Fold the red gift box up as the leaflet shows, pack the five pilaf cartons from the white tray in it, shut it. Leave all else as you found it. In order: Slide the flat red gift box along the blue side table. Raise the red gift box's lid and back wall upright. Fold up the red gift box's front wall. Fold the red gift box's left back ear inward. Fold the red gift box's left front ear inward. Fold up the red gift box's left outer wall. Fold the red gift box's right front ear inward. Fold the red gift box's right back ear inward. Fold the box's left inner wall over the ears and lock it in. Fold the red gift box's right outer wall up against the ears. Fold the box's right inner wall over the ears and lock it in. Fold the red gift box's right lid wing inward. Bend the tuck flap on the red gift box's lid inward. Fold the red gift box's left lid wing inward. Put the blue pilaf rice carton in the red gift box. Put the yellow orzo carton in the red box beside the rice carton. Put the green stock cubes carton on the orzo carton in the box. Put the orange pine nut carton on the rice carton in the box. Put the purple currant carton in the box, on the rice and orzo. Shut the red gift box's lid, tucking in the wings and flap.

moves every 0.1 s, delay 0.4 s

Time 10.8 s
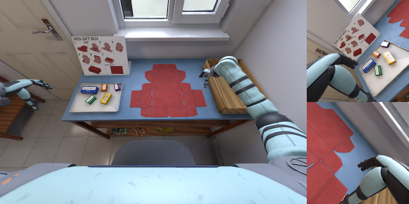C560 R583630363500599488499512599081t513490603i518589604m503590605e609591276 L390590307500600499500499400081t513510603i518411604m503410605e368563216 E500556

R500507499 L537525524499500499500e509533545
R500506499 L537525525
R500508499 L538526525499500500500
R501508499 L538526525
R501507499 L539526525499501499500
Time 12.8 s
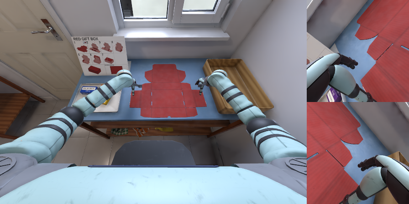C560 R582650362500599488499512599081t513490603i518589604m503590605e603597273 L467648360500599487500487401081t513510603i518411604m503410605e417599287 E500556

hold
hold
R499498499 L499498499
R498498499 L499497498
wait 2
L499499499
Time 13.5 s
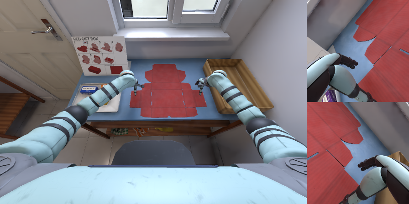C560 R583650362500599488499512599081t513490603i518589604m503590605e603597273 L470650361500599488500488401081t513510603i518411604m503410605e420599288 E500556

R500503499 L500503499
R501508499 L501509498
R502514499 L501515498500499500500
R502517498 L501518498
R501515498500500500500 L501515497
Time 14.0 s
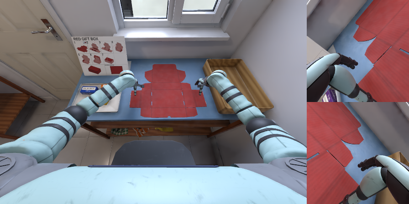C560 R582650362500599488499512599081t513490603i518589604m503590605e603597273 L469650361500599488500488401081t513510603i518411604m503410605e419599287 E500556

R500510497 L500510497
R500505495 L500506495
R500503491 L500503492
R500503487 L500502488
R500502482m500495502 L500502483m500505501
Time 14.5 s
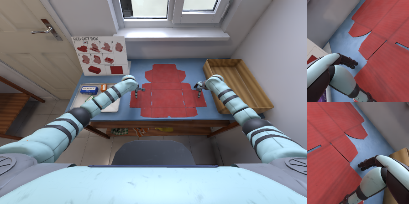C560 R583659362500599488499512599081t513490603i518589604m503590605e601599273 L470659360500599488501488401081t513510603i518411604m503410605e422601286 E500556

R501501476m500493502 L499501477m500506502
R501501471m500491502 L499501472m500508502
R500501469m500490502 L500501470m500508502
R500502468m500491502 L500501469m500508502e489507485
R500502468m500492502 L499501469m500508502
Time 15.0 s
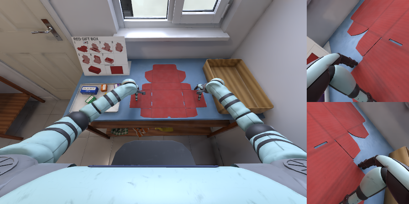C560 R583659356500599490499510599081t513490603i518589604m503596604e603601268 L470659355500599489501489401081t513510603i518411604m503405604e420603283 E500556

R500502468m500492502 L500502469
R500502469 L500502470
R500502471 L500502471
R500502477m501493502 L499502477m501506502
R500502484 L499502484
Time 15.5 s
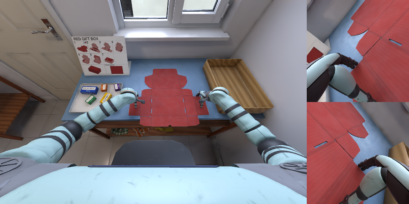C560 R583659340500600490499510599081t513490603i518590604m503590605e610602255 L470659340500599490501490401081t513510603i518410604m503410605e414608274 E500556

R500502491
L500502496m500508501
hold
hold
R500498498 L499498499
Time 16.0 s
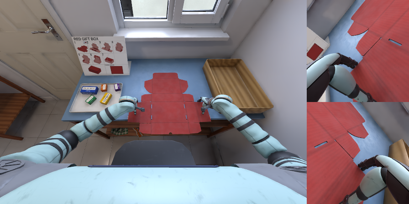C560 R583659330500599490499510599081t513489603i518590604m504590605e614602245 L470659329500599490501490401081t513510603i518410604m504409605e411611266 E500556

R500493499 L499493500
R499484501m500494501 L499485503498500499500m500505501
R497475500m499502499 L499479505499499498500m500497500e498494508
R493468494m499506499 L499480506498498494500m500494499
R489465488500498500500 L498484508496496489500
R485474478502494501500m500504499 L497487510494494486500
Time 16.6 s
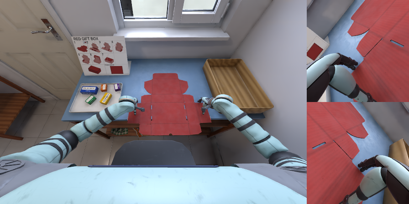C560 R583658329500599489499511599081t513489603i518589604m504585607e614601244 L470658329500599488501488401081t513510603i518411604m504416606e410611266 E500556

R483486468505490502500 L497488511494493485500
R481497462507487503500 L497489510494493484500
R481505458507485504500 L497489510494493484500
R480508458507484504500 L497489511495493484500
R480509460508483504500 L496490511495493484500
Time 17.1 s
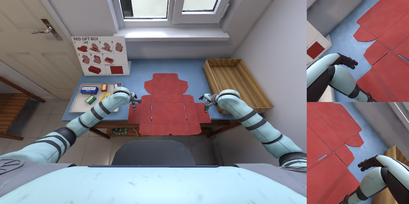C560 R579643324500599490495510599081t513489603i518589604m503589606e619596242 L470649333516597482505481402081t513511603i518411604m504411605e408608268 E500556

R480509461508483504500 L496490511494493483500
R480508462508484504500 L496490511494493483500
R479508463507484504500 L496490511495493484500
R478508464507484504500 L496491511495493484500
R479508465508484503500 L495491511494493484500
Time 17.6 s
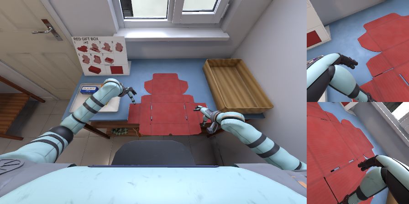C560 R568646304495600503467495594081t513489603i518589604m503590605e621593221 L470644339547585476510468406081t513510603i518411604m504411605e406607269 E500556

R480507467507484503500 L496491510494494485500
R484505475505488503500 L497493507496495489500
R489503484504492502500 L498495505498496492500
R494501491502496501500 L499497502
hold
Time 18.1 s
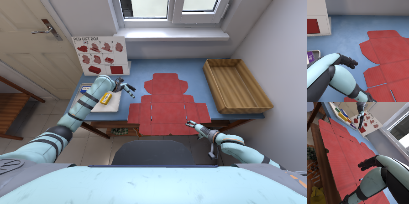C560 R557650284486598516441479578081t513489603i518589604m503590605e622587208 L469638346574563475510454412081t513510603i518411604m504411605e405606269 E500556

L499498499500500500500
hold
hold
hold
Rt515507502i501505498m500503500
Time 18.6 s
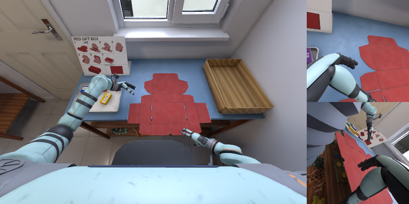C560 R551652276481596520432473568081t513489603i518589604m503590605e623585207 L468636349582552477509449414081t513510603i518411604m504411605e406607270 E500556

Rt540532498i502515492m500513497
Rt550558483i504526483m500524492
Rt534576466i504525480m500532485
Rt500572460i503517486m500522488
Rt483549471i501508492m500512490
Rm500507492
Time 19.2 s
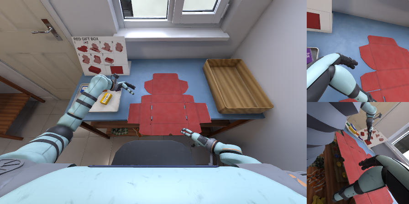C560 R551653276481596519432473568081t538504605i519597601m503597604e623585207 L468636349582552477509449414081t513510603i518411604m504411605e406607270 E500556

Rt491508495i500503497
R499500499t495502500m500504497
R498506499i500502497 L500500501499499497500
R498514499i500502497 L500502504498498494500
R496523500t500501500i500501498m501500500 L499504507496496490500
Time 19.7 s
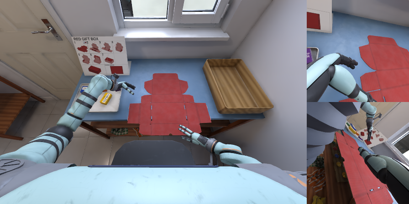C560 R551653276481596519432473568024t550586563i522618585m503626588e623585207 L468636349582552477509449414081t513510603i518411604m504411605e406607270 E500556

R495528500i500500499 L498506509495494487500
R496522499500499500500 L498507511495493485500
R498514498m500500499 L498507511495493485500
R499509499500500500500 L499507511494493485500
R500508499m500500499 L500508510494493484500
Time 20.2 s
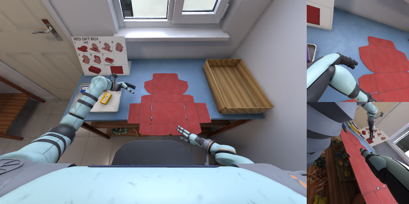C560 R550661277481596520432473568026t547587563i522621581m504629586e621589208 L468637351589541479506444417081t513510603i518411604m504411605e408607270 E500556

R500511499i500500501m500499500 L501508509495493484500
R500515499m500499500 L502508509495493485500
R500516500m500503496 L504509509494493485500
R500516501 L506509508494494486500
R500512501m500503495 L514507506496495489500
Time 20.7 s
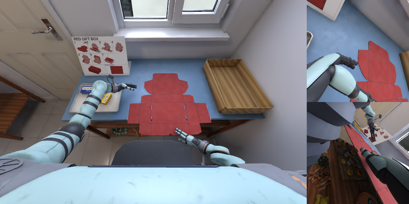C560 R549669276480596519432473568024t547587563i522620581m504626589e618594209 L468641358599511488498435424081t513510603i518411604m504411605e415610272 E500556

R500507501i500500499m500502496 L522505503497496492500
Rm500502496 L532502501
Rm500502496 L539500499500499499500
Rm500502496 L540499499
R500497499m500501496 L538500499
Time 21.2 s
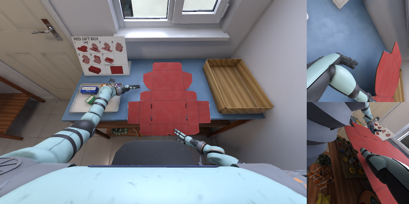C560 R549677277480596520432472568024t547587563i522620582m504628587e615597212 L473646363599485499489429430081t513510603i518411604m504411605e425610277 E500556

R499491498i500500501 L528500499
R499485498m500499498 L516499499
R497478502m499501496 L507498499
R493473509500499500500m499501500
R487473519
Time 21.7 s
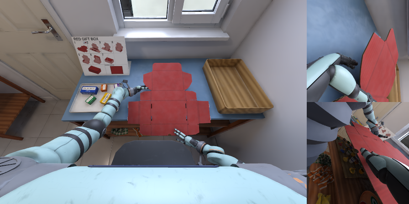C560 R549677277480596520432472568025t547587563i522620581m504630584e615598212 L493647363599483500488429430081t513510603i518411604m504411605e436611278 E500556

R482476530500498500500i500500499m500499504
R476482537500497501500m500499503
R472489540501497501500m500498503
R469493541
R469496540501498500500
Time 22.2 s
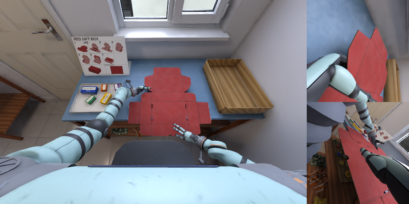C560 R545665283480596519431473567026t547587563i522620582m503631582e617596214 L496647363599483501488429430081t513510603i518411604m504411605e439611278 E500556

R470500538501497500500
R473505534500497501500i500500501
R480512525
R488517515501499500500 L500498499
R494519506
